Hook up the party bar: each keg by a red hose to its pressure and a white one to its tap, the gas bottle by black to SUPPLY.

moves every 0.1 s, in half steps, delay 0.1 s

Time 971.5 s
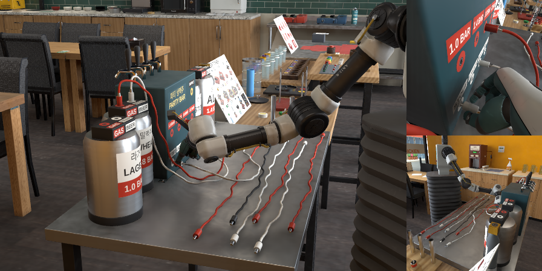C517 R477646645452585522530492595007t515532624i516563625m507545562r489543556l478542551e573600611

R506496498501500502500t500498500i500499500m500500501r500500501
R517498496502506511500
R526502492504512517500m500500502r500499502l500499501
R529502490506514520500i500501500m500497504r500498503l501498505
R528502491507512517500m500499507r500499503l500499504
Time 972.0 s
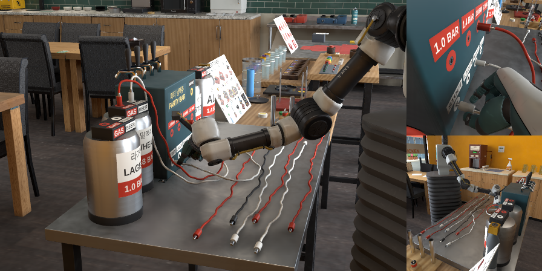C517 R481646644447580527536493593009t515530624i516562625m507545564r490542557l478541552e578603611

R518500495505508511500l500499503
Rm500500503r500500502l500500502
Rm500500502
Ri499500500m500500502r500500502l501500502
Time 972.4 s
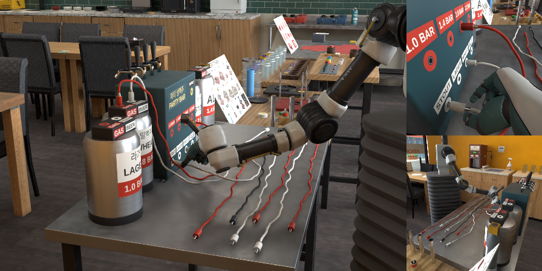C517 R483646644443575532541493591008t515530624i516563625m507543570r490541561l478540556e580604610

Rr500500502
R501500497m500500502l501500502
R501502494t500505500i501495500m499500503r500499504l501499502
R501500494
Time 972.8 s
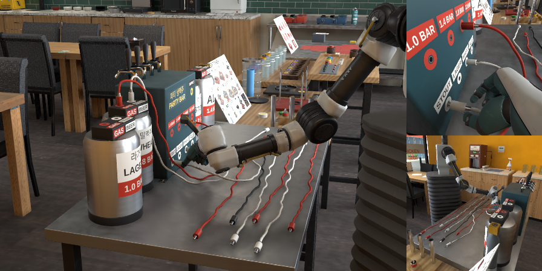C517 R483647643443576532541493591007t515531624i515563626m507543573r490541564l479540558e580604610

Rt500505500i501495500
Rt500505500i500495500
Rt500505500i500495500
Rt500505500i501495500
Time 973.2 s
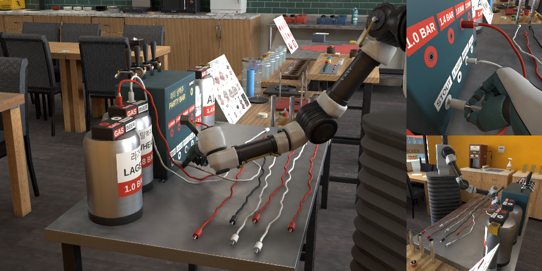C517 R483647643443576532541493591000t515536625i516557626m506543574r490540566l479539559e579604610

Rt500503499i501496499
Rt501509497i502490497m500500498r500500498l500500499
Rt501515495i502485495m501500497r500500497l500500497
Rt501516495i502484494l501500497
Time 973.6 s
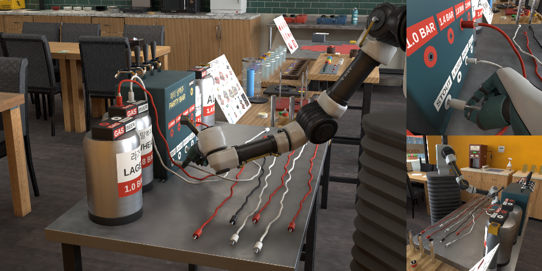C517 R483647643443576532541493591000t515537625i516555626m506543572r490540564l479539558e579604610

Rm500500497r500500497
R499494503i503484494m500500497r500500497l501501498
R498492504t501516494m500500497l501500498
Rt501517494i503483494m500500497r500500497l500500498
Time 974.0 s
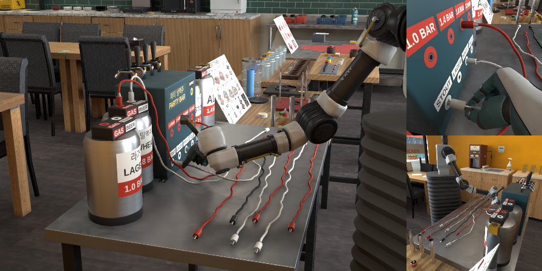C517 R483647643443576532541493591000t515538625i516555626m506543569r490540561l479540555e579604610

Rt502519493i503481492m500500497l500500498
R492494503t502519493i503480492m500500497r500501497l500500498
R487494502m500500497l500501498
R479492502t502519493r500501498
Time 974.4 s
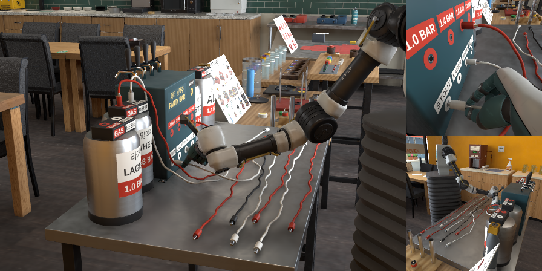C517 R483647644443576532541493591000t513539624i519556627m506543565r490541558l479540552e579604610

R477492501
R474492501m500501499r500501499l500501499
R471492500
R471492500499496503500
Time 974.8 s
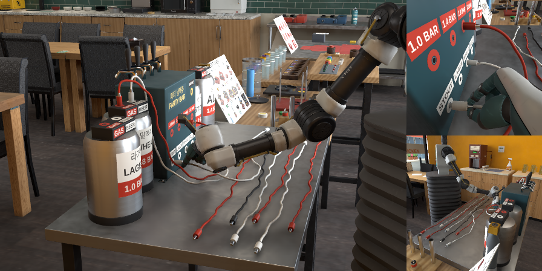C517 R482647644444576532542492590000t511540624i519557627m506544563r490542557l478541551e576602609

Ri501478491m500501499r500501499l500501500
hold
hold
R472492497
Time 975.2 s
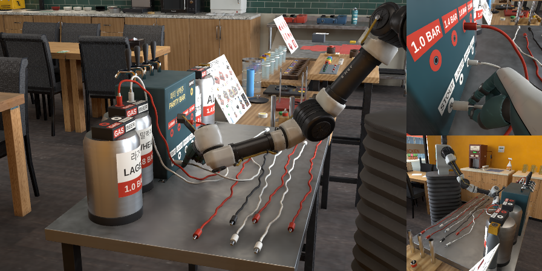C517 R482647644444577532542492591000t510541623i517557627m506545563r490542556l478542551e576602608

R468492495
R465492495
R464490497
hold
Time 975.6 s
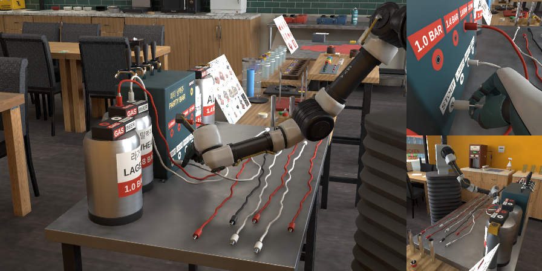C517 R481646644445577533542492590000t509543623i516559627m506545563r490542556l478542551e575602607

R466492499
hold
hold
R464490497
hold
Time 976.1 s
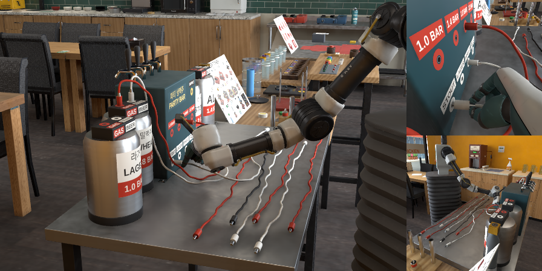C517 R481646644445577533542492590000t509543623i516560627m506545563r490542556l478542551e574601607

R463490498
R463490498
hold
hold
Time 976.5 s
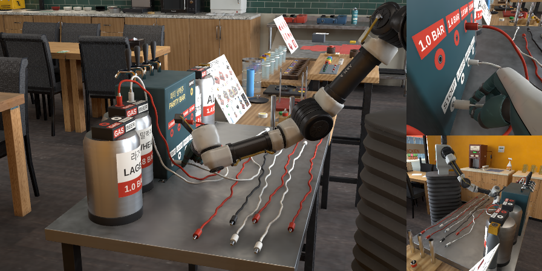C517 R481646644446577533543492590000t509544623i515560627m506545563r490542556l478542551e574601606

R461490500
hold
R461488500
hold
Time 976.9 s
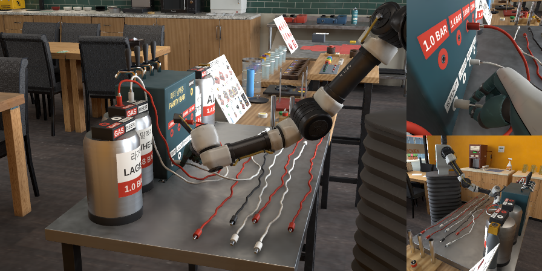C517 R480646643445577533543492590000t509543623i515561628m506545563r490542556l478542551e573601606

R465490502
hold
hold
R477492501
